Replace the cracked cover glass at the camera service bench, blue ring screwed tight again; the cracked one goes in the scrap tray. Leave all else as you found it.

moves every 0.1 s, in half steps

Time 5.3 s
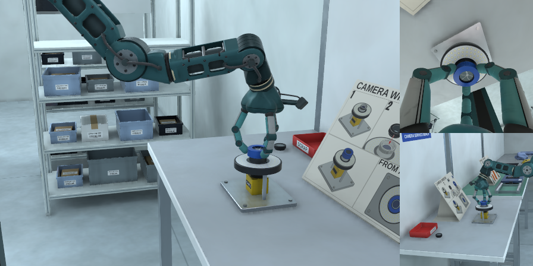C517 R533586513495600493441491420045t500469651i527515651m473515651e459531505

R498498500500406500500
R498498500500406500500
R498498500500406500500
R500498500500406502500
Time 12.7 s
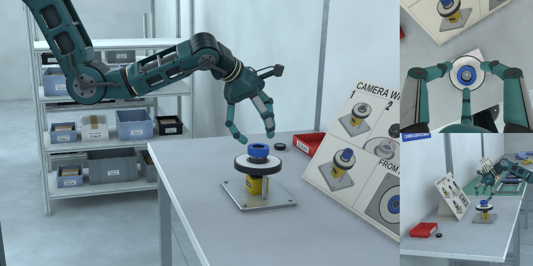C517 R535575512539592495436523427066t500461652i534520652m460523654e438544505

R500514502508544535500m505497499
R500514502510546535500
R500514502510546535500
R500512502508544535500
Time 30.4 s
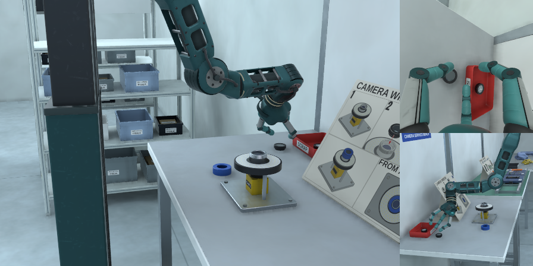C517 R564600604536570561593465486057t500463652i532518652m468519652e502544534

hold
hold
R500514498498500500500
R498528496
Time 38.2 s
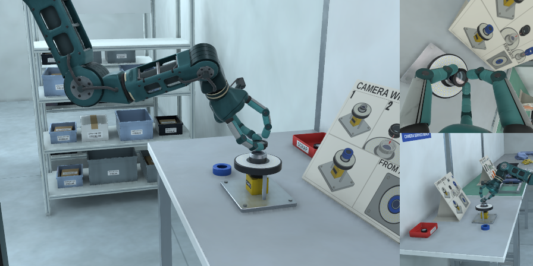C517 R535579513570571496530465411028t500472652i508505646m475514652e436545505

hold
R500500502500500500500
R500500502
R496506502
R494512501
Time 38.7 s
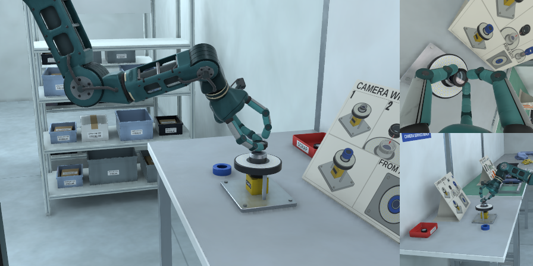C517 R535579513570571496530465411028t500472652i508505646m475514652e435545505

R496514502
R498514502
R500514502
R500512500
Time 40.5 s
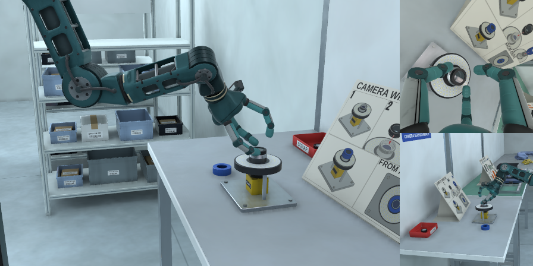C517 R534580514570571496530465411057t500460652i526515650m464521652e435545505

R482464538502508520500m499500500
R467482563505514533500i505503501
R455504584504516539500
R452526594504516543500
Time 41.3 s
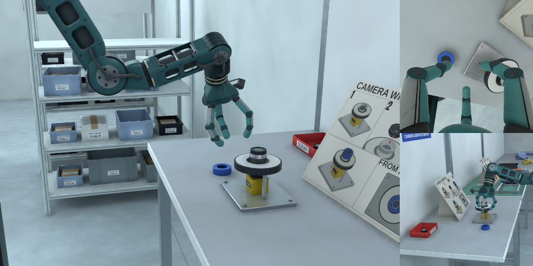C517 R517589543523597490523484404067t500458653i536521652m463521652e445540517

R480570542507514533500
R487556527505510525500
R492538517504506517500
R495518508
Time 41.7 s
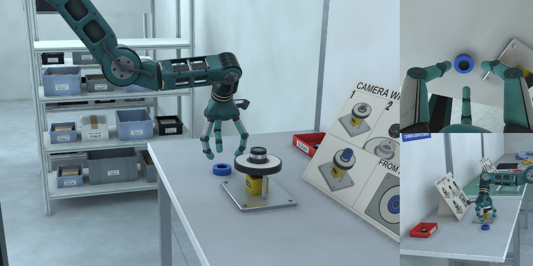C517 R513601550502600492518491402067t500458653i536521652m463521652e452536520

hold
R500500500500500500500
hold
R500500500
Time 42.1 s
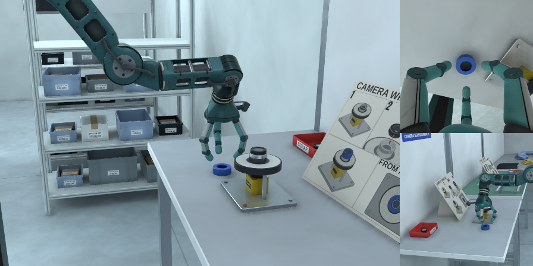C517 R513602551501600492517492402067t500458653i536521652m463521652e452536520

R500502498
R500514498
R500528498
R502534500
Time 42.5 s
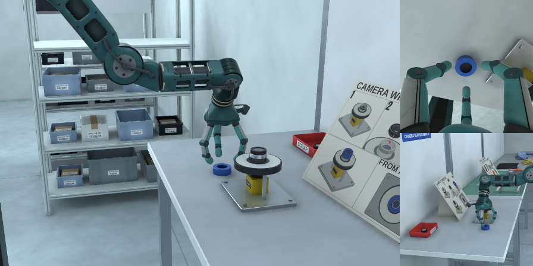C517 R513605550501600492517492402067t500458653i536521652m463521652e453535520

R502534500
R500530500
R498524500
R500512500
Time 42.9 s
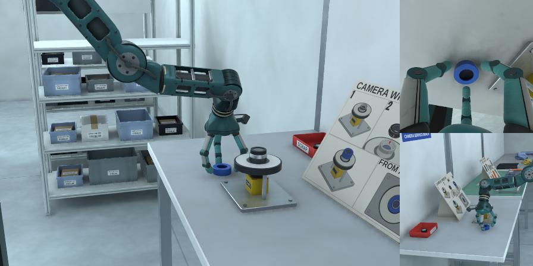C517 R513611550501600492517492402067t500458653i536521652m463521652e454534521

hold
R500500500
hold
Rt500503500i498499500m502499500
Rt500509500i493496500m507496500
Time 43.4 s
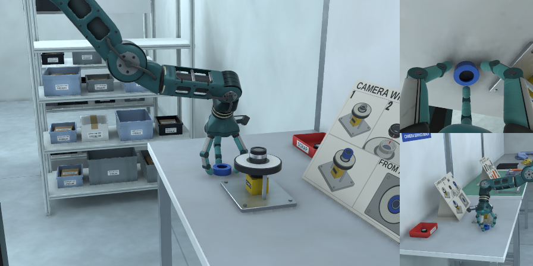C517 R513612550502600492517492402064t500460653i535520652m464521652e454534521

Rt500512500i490494500m510494500
Rt500506500i496498500m509495500
Rt500504500i496498500m504498500
Rt500505499i495497499m504498499
Rt500512496i486492495m512493495
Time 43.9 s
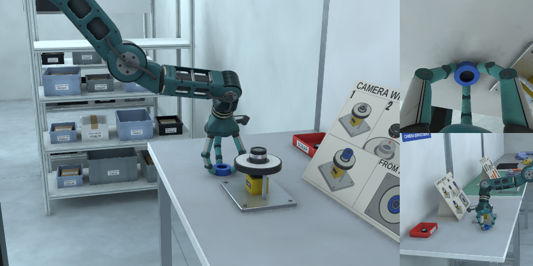C517 R513612550502600492517492402048t500469653i528516653m471517653e454534521

Rt500517493i479487490m520488491
R500498500t500515494i481489492m518490492
R500484500500502500500t500513495i483490493m517491493
R502466496500504500500
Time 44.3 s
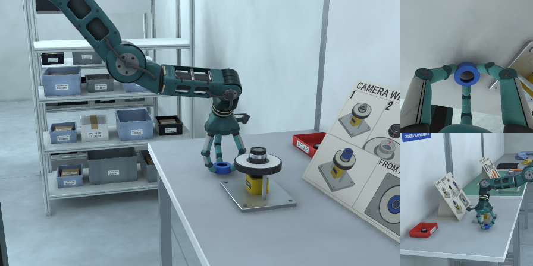C517 R513609550502600492517492402046t500470652i527516652m472516652e454534521

R510444485500508500500m516491494
R515428469500512500500
R523418454498514500500
R530416443498516500500
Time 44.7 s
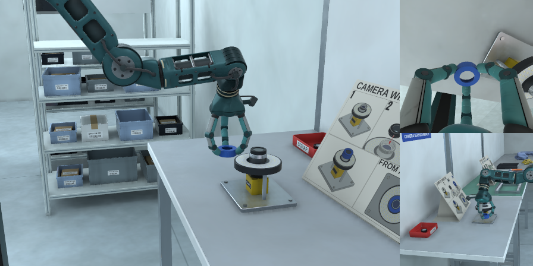C517 R517594543501600491508491401046t500470652i527516652m472516652e453536517

R535416437500518500500
R537420431500518502500
R540430426500518502500
R544442420498518500500
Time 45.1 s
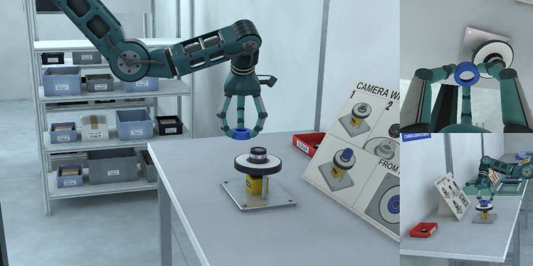C517 R525578528500600492494492401046t500470652i527516652m472516652e459532512

R542472420498516500500
R540500426500514500500
R530518445500512500500
R518522466498508500500
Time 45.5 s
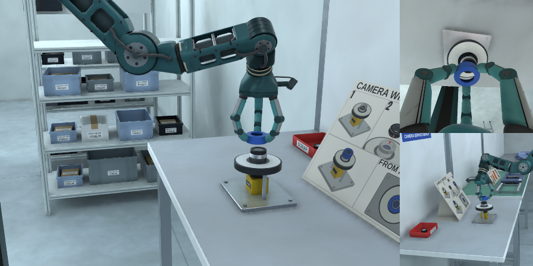C517 R533578514499600492484492402046t500470652i527516652m472516652e465527505

R508516485
hold
hold
hold
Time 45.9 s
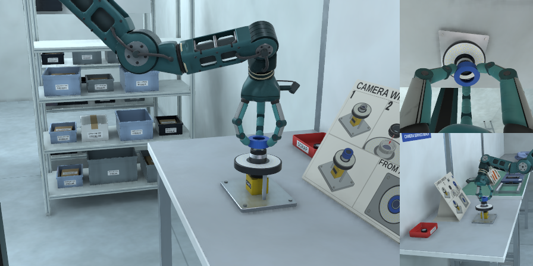C517 R533579513499600491484491402046t500470652i527516652m472516652e466526504

R500512502
R500524504
R500528504
R500522502
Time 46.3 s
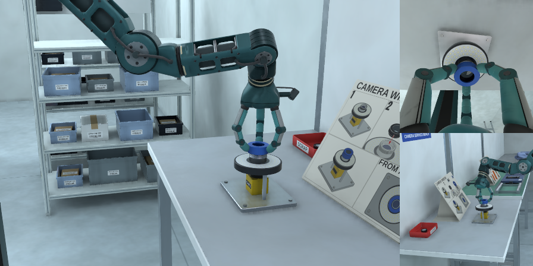C517 R533584513499600491484491402046t500470652i527516652m472516652e465527504

R500512500502504500500
R500504500502508500500
R500502500500512500500
R500502502500516500500m517491494
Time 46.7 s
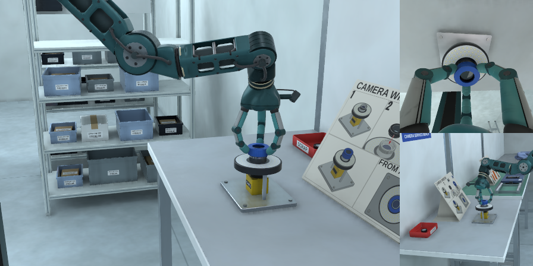C517 R533585513498600492477492403046t500470652i527516652m472516652e465527504

R500502500500526500500m517491494
R500502500500536500500i482490493m517491494
R500502500500550500500m517491494
R500502500500564500500m517491493
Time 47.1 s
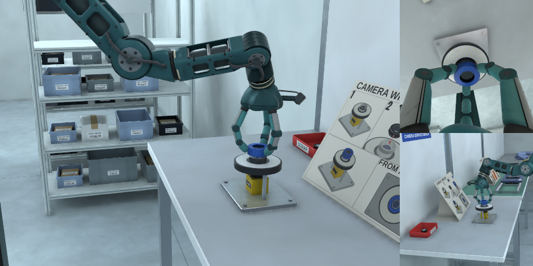C517 R534585513496600493449492414046t500470652i527516652m472516652e462530505

R500504500500570500500m517491493
R500504500500572500500i482490493m517492493
R500502500500572500500i482490493m517492494
R500502500500570500500m518492493
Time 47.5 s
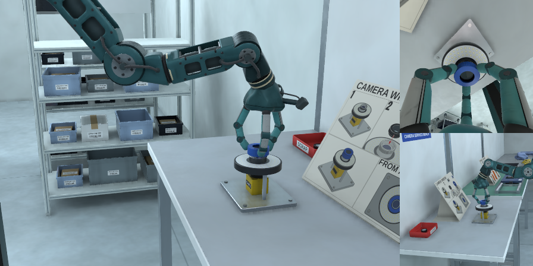C517 R534585513493600496413492451046t500470652i527516652m472516652e457533507

R500504500500558500500m518491493
R500502500500542500500m518492493
R500502500500522500500m518492493
Rm518492493
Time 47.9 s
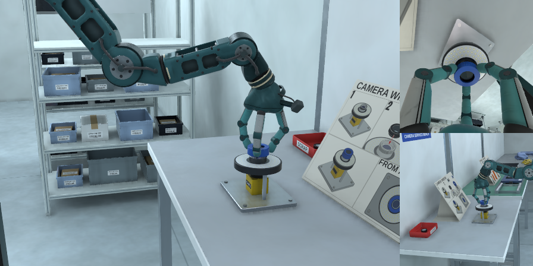C517 R534585513492600498404492475045t500470652i527516652m472516652e456534508

Rm518492493
Rm518492493
Rt500510497i486492495m514494495
Rt500503499i495497499m505498499
R500500500500500502500t500499500i501500500m499500500
Rt500499500
R500498502498498498500t500499500i501501500m499501500
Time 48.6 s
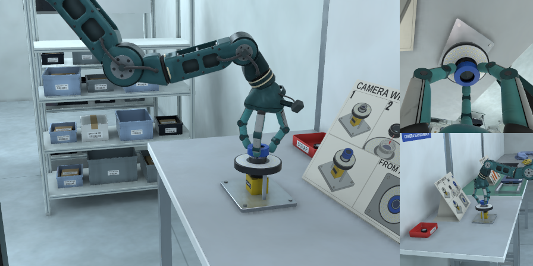C517 R534585513492600498404491475049t500468652i529517652m471517652e456534508

R496486502495482485500t500498500i502501500m498501500
R492474501493464471500t500493500i505503500m495503500
R492468499490452463500t500493500i505503500m495503500
R494466497488446457500i503502500m497502500
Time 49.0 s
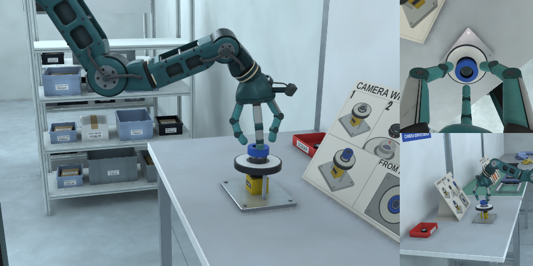C517 R533579513515599492414509450061t500462652i534520653m466520652e447540508

R498472498489442455500t500498500
R502482498489440455500
R506492505489444455500
R507500513490450459500
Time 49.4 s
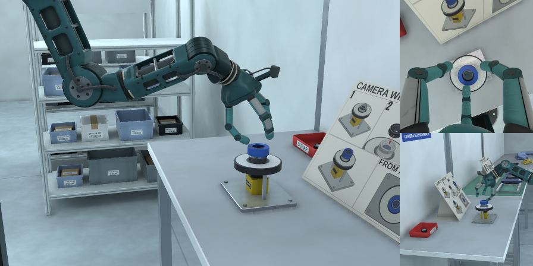C517 R535576514549587498449527418062t500461652i534520653m466520652e435545505

R506510517493466471500
R508518517495482485500
R520516520498492496500
R536512520498496500500
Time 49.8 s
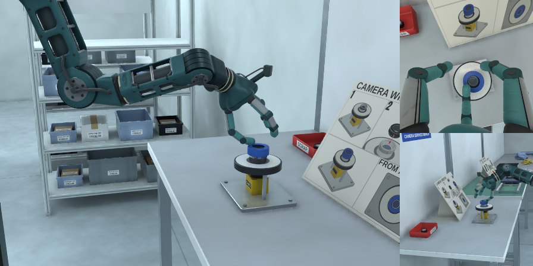C517 R537577518557582503463529412059t500461652i534520653m470518651e432546505

R547510509m495503502
R547510491500500500500m494503503
R535510471m493504503
R520510460m492505503
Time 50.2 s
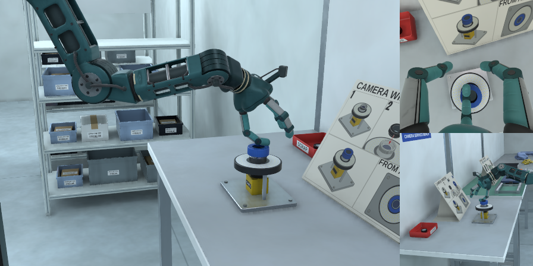C517 R545577515558582503463529412059t500461652i534520653m470517651e440543504

R503510456m490506503
R484510458
R467512470m489507503
R455512485m487507503
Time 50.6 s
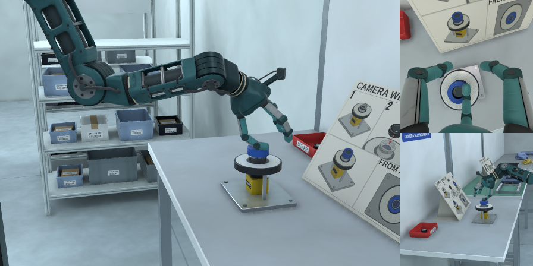C517 R542577508558581503463529412058t500461652i534520653m471517652e438544502

R453510507m486508503
R459510526m484509503
R476512542m484509502
R493514550m484509502
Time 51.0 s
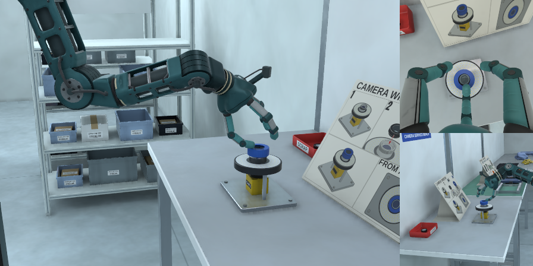C517 R535576513558581503463529412060t500461652i534520653m468518652e431546504

R515514546m484509502
R531516535m484509502
R541516516m484509502
R544516501m484509502
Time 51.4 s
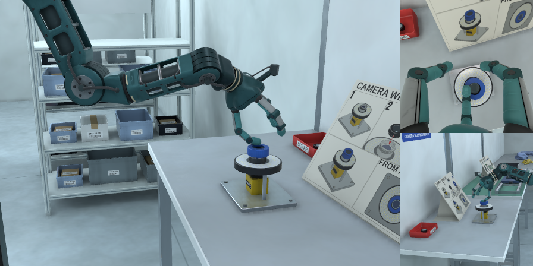C517 R542576518558582503463529412062t500461652i534520653m466520652e436545505

R538516480m484509502
R528518465
R509520457
R489520455
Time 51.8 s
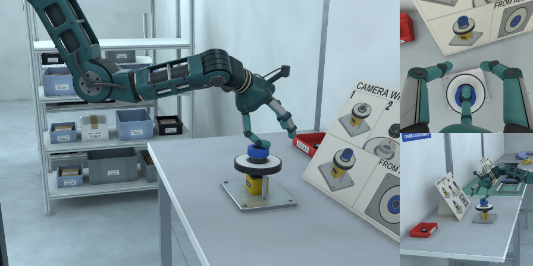C517 R546576512558582503463529412062t500461652i534520653m466520652e442542503

R470518465
R458518478
R454518501
R458518520
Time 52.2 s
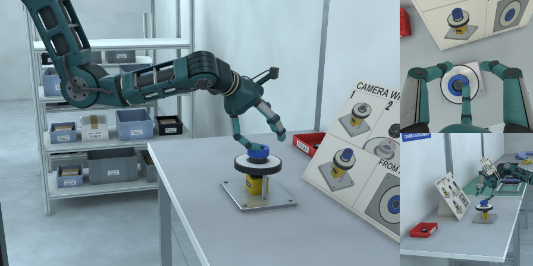C517 R538576509558581503463529412061t500461652i534520653m467519652e435545502

R470516537
R487518547m483510502
R509518545
R526518539
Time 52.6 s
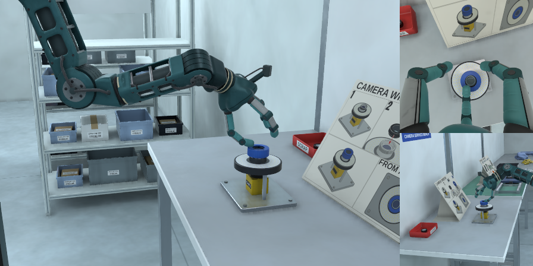C517 R537576517558581503463529412062t500461652i534520653m466520652e432546505

R540518522
R546518505
R540518484
R530520467m485509503
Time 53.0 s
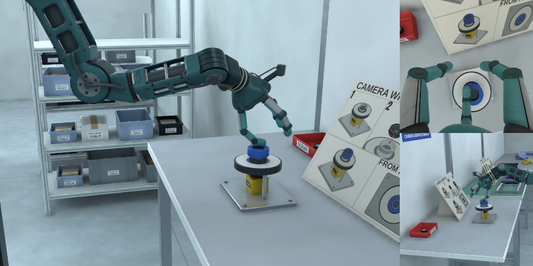C517 R545576517557582503463529412063t500461652i534520653m464521652e440543505

R512520457
R495520453
R476520461m485509502
R461520474
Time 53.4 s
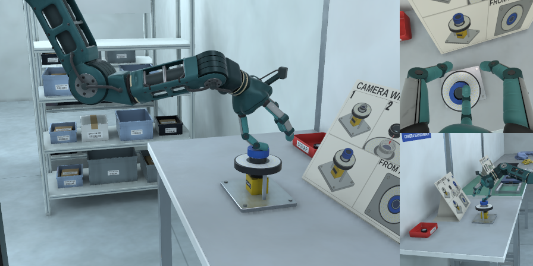C517 R543576509558581503463530412062t500461652i534520653m467519653e440543502

R454518495
R456518514
R466518533
R481518544m482510502
